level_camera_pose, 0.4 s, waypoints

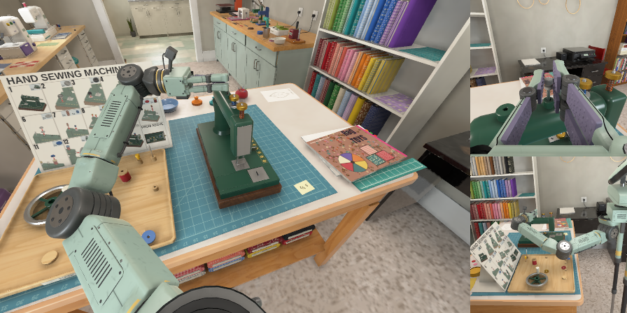R -35 212 531, 100 -3 -4, -4 0 -100, 11. Base. Head -17 43. Camera 482, 0 68 73, 100 0 0
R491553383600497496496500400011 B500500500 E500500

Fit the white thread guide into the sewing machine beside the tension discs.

R491554383600497496496500400008
